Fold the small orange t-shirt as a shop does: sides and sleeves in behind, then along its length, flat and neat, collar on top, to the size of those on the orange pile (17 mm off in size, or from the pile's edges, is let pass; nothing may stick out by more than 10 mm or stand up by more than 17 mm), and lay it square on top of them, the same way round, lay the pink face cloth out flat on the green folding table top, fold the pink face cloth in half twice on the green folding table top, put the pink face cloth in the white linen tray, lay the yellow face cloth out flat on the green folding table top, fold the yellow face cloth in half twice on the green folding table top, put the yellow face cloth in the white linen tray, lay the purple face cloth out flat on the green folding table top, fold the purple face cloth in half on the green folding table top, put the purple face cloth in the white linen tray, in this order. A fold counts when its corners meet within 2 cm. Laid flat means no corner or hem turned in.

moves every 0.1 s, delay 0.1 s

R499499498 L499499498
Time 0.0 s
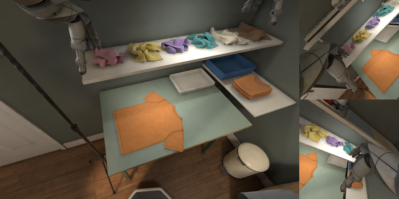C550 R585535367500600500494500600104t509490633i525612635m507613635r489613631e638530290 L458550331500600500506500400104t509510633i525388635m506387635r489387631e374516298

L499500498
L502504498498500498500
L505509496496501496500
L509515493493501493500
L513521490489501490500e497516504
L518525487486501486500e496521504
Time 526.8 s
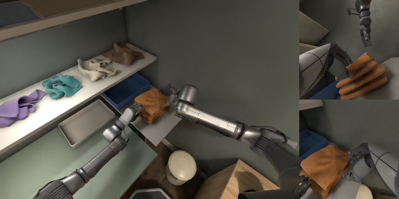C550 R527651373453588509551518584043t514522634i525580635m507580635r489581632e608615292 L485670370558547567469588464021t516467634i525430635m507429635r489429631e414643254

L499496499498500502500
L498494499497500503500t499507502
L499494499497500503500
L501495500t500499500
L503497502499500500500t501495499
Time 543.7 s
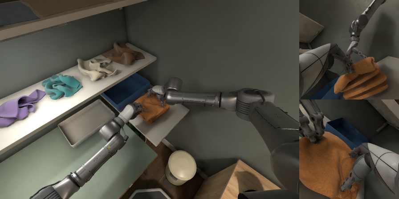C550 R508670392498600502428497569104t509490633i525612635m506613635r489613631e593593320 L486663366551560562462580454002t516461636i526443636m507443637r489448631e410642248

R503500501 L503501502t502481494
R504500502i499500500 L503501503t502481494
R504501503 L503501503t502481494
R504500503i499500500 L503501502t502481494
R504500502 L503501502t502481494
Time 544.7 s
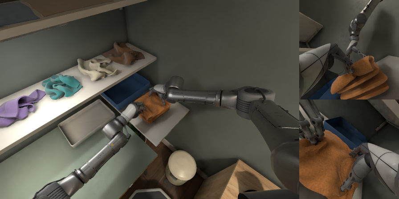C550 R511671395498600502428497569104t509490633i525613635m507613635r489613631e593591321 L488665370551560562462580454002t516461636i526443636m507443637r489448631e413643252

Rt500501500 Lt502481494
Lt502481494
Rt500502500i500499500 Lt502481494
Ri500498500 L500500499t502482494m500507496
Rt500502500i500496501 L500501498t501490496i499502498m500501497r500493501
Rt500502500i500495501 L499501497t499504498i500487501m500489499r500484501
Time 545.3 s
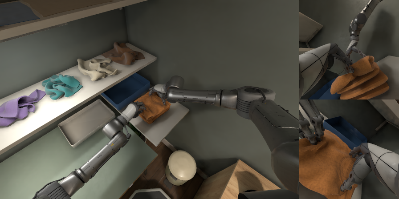C550 R512671395498600502428497569104t509490633i525612634m506613635r489613631e593591321 L488665370551560562462580454002t516461636i526443636m507442637r489448631e413643252

Rt501504501i500494502m499500501 L498501496t498512498i500483499m499484498r500482500
Ri499494502 L497501496t498514499i499484499m499485499r500489499
Ri499493502 L497501497i499492499m500492500r500490499
Rt500502500i500493502 L497501497t499503500
Ri500494501 L495499494
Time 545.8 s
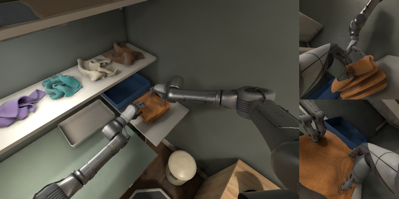C550 R512671395498600502428497569101t509493633i524607636m506612636r489613631e593591321 L487666368551560562462580454030t515472634i525426635m506426635r488430631e413643251

L492497490i500501500
Rm500501499 L488495487
L485494484
L485492484
L487492486
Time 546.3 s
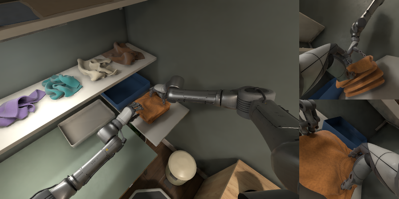C550 R512671395498600502428497569098t509494633i524603637m506612635r489613631e593591321 L482664363551560562462580454032t515473634i525425635m507425636r488424631e407642245

L492495492
R500501499499500500500 L498498497
hold
hold
hold
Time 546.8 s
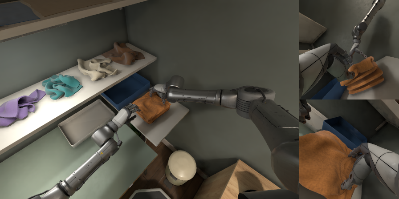C550 R512671395498600502428497569098t509494633i524603637m506612635r489613631e593591321 L478662359551560562462580454032t515473634i525425635m507425636r488424631e404641241

R501500499
R502500500
R503500501i500496501
R503500501
R503500501m501501500
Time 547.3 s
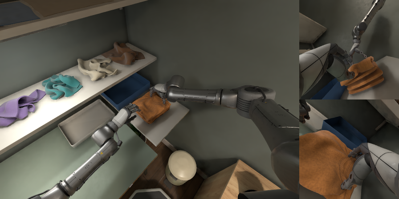C550 R512670396498600502428497569097t509494633i525602637m506613635r489613631e593590322 L479662359551560562462580454032t515473634i525425635m507425636r488424631e404641241

R503500501
R503500501i499499500
R503500501e497496503
R503500501i499500500m499500501e497496503
Ri499500500e497498503
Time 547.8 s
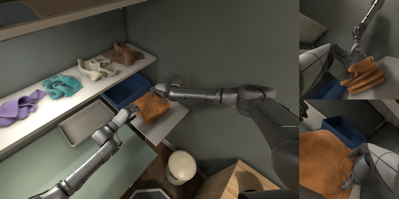C550 R513671397498600501428497569097t509494633i524601637m507613635r489613631e593589322 L479662359551560562462580454032t515473634i525425635m507425636r488424631e404641241

R501500500i500501500
hold
Ri500501500
hold
Ri499502499m499499499
R501499499
R500495499i499503499
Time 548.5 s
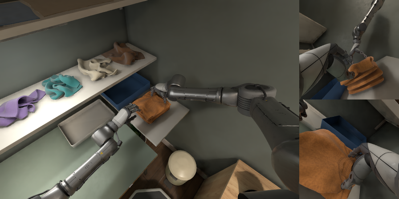C550 R514670397498600502428497569097t509494633i524603637m507613636r489613631e593589323 L478662359551560562462580454032t515473634i525425635m507425636r488424631e404641241

R499491498i500502500
R500485496500503499500t500498501i500503500
R501481495499507499500t499496500i501505499
R501481492499511499500i501506499
R502482491499514499500
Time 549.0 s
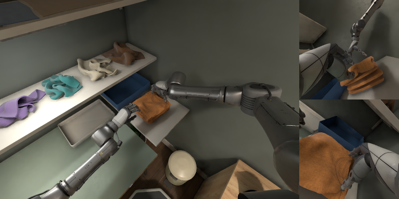C550 R514664396499600501433499574103t509491633i524609636m506612635r489613631e595587322 L478662359551560562462580454032t515473634i525425635m507425636r488424631e404641241

R504484492499515500500t500499500
R505486493500514501500
R504487493500513501500
R504489492500513501500
R505490492501513502500
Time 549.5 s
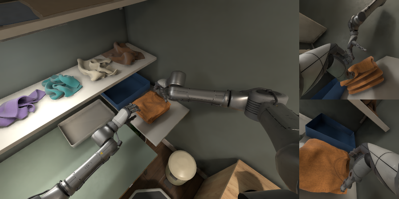C550 R516656392498600500456499590104t509490633i525611635m506612635r489613631e600591318 L478662359551560562462580454032t515473634i525425635m507425636r488424631e403641241

R506491492501513503500
R505492493501512504500
R505495494501510503500e504506494
R504496495501508503500e503504496
R503498496501506502500
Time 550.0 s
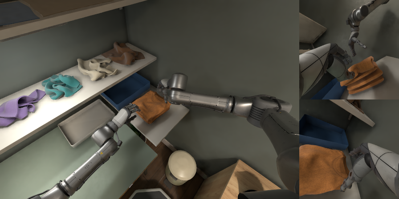C550 R519652389492600503477495597104t509490633i525610635m506612635r489613631e603595314 L478662359551560562462580454032t515473634i525425635m507425636r488424631e403641241

R501498497501503501500
hold
hold
R500500502499503500500t500502501i500501500m500498501r500498500
R500500504498507500500t501505501i500497500m500494501r500495500
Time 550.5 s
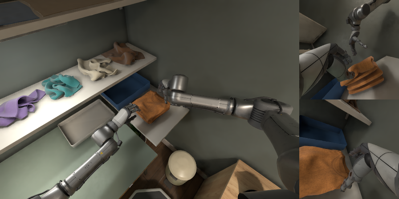C550 R519652389491599504482494598104t509490633i525611635m506612635r489613631e604596312 L478662359551560562462580454032t515473634i525425635m507425636r488424631e403641241

R500500507497510501500t501508501i500493500m500491500r500492500
R500500509497512501500t502510501i500491500m500490500r500490500
R500501509496513501500t501507500i500491500m500490500r500490500
R500501509496513501500i500496500m500495500r500495500
R500502509496513502500t501503499i500496500m500497500r500496500
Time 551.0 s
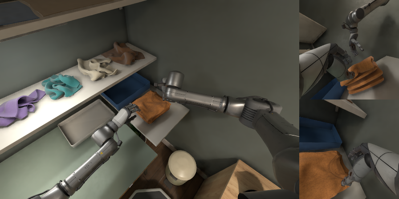C550 R519652393489599500503501600081t511502635i525599636m506599636r489600631e598598314 L478662359551560562462580454032t515473634i525425635m507425636r488424631e404641241

R500503508496513502500t500501500
R500504508495513501500i500501500
R499504508495512501500t500503500i500499500m500498500e482498508
R499504508495512502500t500499500i500499500m500499500
R499504508495512502500t500502500
